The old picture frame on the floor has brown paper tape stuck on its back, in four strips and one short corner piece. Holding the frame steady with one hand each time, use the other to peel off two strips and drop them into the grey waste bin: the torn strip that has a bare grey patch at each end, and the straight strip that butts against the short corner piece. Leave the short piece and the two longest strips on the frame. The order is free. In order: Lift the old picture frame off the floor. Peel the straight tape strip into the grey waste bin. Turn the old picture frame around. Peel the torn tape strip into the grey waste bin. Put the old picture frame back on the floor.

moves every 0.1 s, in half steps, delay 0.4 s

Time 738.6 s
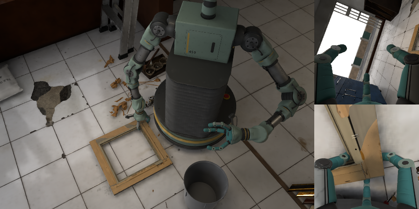C553 R460924523500600501525499597075t500452646i538523646m462523646e454796538 L553782417400495497495565576106t500561647i553470647m447469647e662772467

R494370479523502492500e403420475
R495366475525500493500e414422468
R497366470525500493500
R498370464525502493500
R505372457525504493500
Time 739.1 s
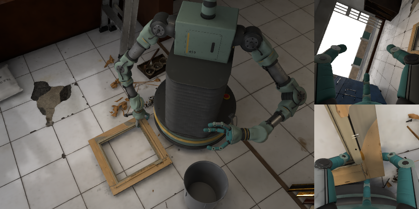C553 R459908521503599513526487596075t500452646i538522646m462523646e436784536 L553781417400495497495565576106t500561647i553470647m447469647e662772467

R509376450525506493500
R515380444523506492500
R519384439523508492500
R525386432523510492500
R526390427523512492500
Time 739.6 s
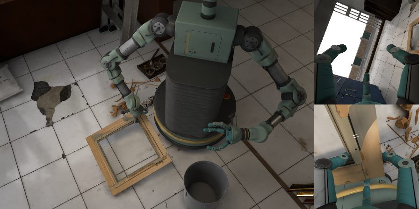C553 R459883515508595531526468591075t500452646i538522646m462523646e424771528 L553781417400495497495565576106t500561647i553470647m447469647e662772467

R530394421521514492500
R533400420521516492500
R536404415519518491500
R537408411519518491500
R537412407517520491500
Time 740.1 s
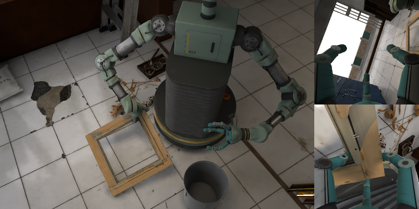C553 R463860502516587546529451583075t500452646i538522646m462523646e421763517 L553781417400495497495565576106t500561647i553470647m447469647e662772467

R537416405517522491500
R536420402517524491500
R535424400517524491500
R532426395516526488500
R530428394516526488500
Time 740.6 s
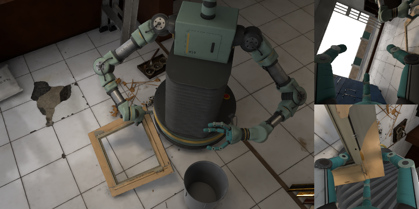C553 R470842485527578556535438570075t500452646i538522646m462523646e423760503 L553781417400495497495565576106t500561647i553470647m447469647e662772467

R526430393514528488500
R521432396514530488500
R516434398514532488500
R513436402514532488500
R508438411513534485500
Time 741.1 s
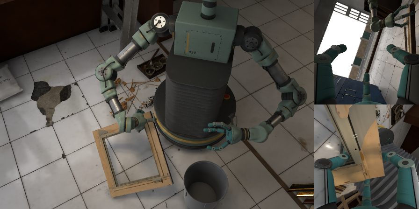C553 R477827465543568559540427555075t500452646i538522646m462523646e430757488 L553782417400495497495565576106t500561647i553470647m447469647e662772467

R503440420513534485500i460478481
R497444434511534485500
R492446443510532486500
R491454455508530488500
R490458464507526490500
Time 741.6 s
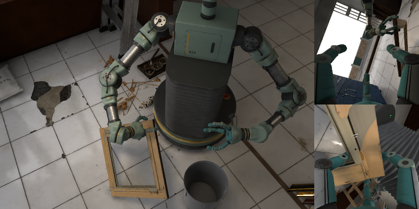C553 R481815445562557554542418538075t500452646i538522646m462523646e437754477 L553782417400495497494565576106t500561647i553470647m447469647e662772467

R492466472507522492500
R494474479504516495500
R498482487502510499500
hold
Rt500533491i460478481m539478482
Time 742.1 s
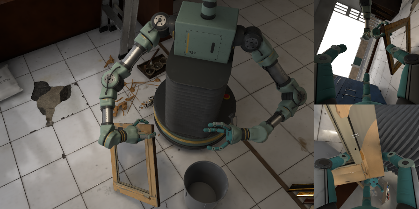C553 R480806434577546544540411523075t500452646i538522646m462522646e439752474 L553782417400495497495565576106t500561647i553470647m447469647e662772467

R499496502499502504500
hold
hold
hold
hold
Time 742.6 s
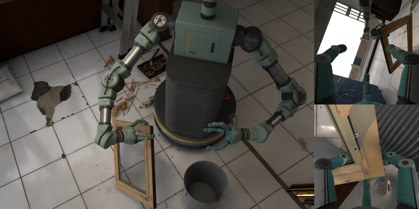C553 R480803432581543540539410519075t500451646i538522645m462522646e439752474 L553782417400495497495565576106t500561647i553470647m447469647e662772467

R501482498498498501500 L501486496
R501466496498498499500 L503476490
R503442490500498494500 L503458482498500499500
R505424489503498490500 L506446475
R507402485504496487500 L506428466498498499500
R510384482503496484500 L506416458498498499500
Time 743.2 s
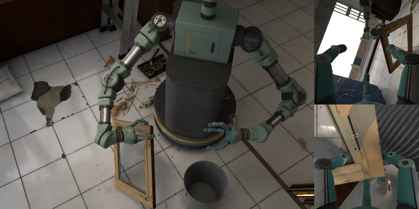C553 R480803432581543540539410519075t500451646i538522645m462522646e438752474 L553781416400495497495565576106t500561647i553470647m447469647e662771466

R511370478501498482500 L508408454498498499500
R513366477499502481500 L508404452498498499500
R515366477498504480500 L508404452498498499500
R517366478497508482500 L508402452498498499500
R520366477493512481500 L508402452498498499500
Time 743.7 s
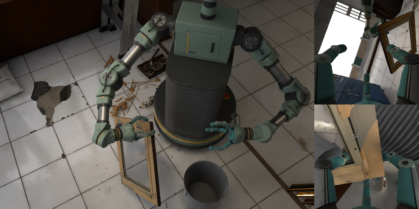C553 R481786429584534542530406517075t500451646i537522645m462522646e437745471 L554769410400496496494566575106t500561647i553470647m447469647e664764460

R522368477493516481500 L508402452496498499500
R523368478489516482500 L510404453
R525368480489518482500i461477481m541479481 L508402454498498499500
R526366485487518481500 L508402454498498499500
R530366492484518483500 L506402454498496499500e482458461
